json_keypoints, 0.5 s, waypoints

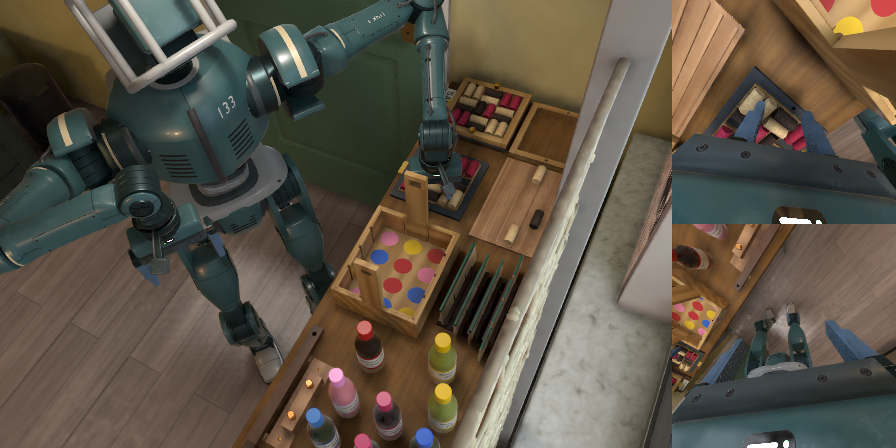R 333 -115 352, 0 0 -100, 0 -100 0, 110. L 237 427 64, -3 0 -100, -41 -91 1, 52. Base. Camera 968 6 1221, -55 13 -82, 42 90 -13
{"right": {"points": [333.2, -115.0, 471.9, 333.2, -49.9, 351.9, 333.2, -179.9, 351.8]}, "left": {"points": [240.0, 426.4, 183.9, 222.2, 394.3, 64.1, 251.5, 459.5, 63.7]}, "base": [0.0, 0.0, 0.000]}

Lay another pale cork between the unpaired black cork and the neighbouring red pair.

{"right": {"points": [333.2, -114.9, 471.7, 333.3, -49.8, 351.7, 333.2, -179.8, 351.7]}, "left": {"points": [346.8, 501.7, 182.3, 350.4, 467.1, 62.1, 337.2, 537.3, 62.7]}, "base": [-0.1, 0.1, 0.000]}
